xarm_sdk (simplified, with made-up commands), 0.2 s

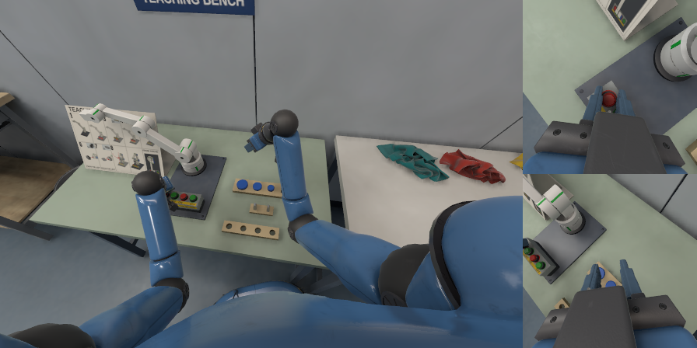R 607 -77 1018, 52 33 -79, 56 -83 2, 36. L 562 301 868, 44 22 -87, 44 -90 0, 27. Base. Camera 104 -14 1507, 59 -11 -80, -19 -98 0
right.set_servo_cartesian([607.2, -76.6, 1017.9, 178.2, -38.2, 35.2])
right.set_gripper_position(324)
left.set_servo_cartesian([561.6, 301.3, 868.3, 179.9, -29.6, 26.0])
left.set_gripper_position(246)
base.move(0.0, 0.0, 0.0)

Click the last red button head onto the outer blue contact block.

right.set_servo_cartesian([606.9, -76.7, 1017.8, 178.2, -38.2, 35.2])
left.set_servo_cartesian([562.0, 301.3, 870.8, 180.0, -30.3, 25.9])
left.set_gripper_position(381)
base.move(-0.1, 0.0, 0.0)
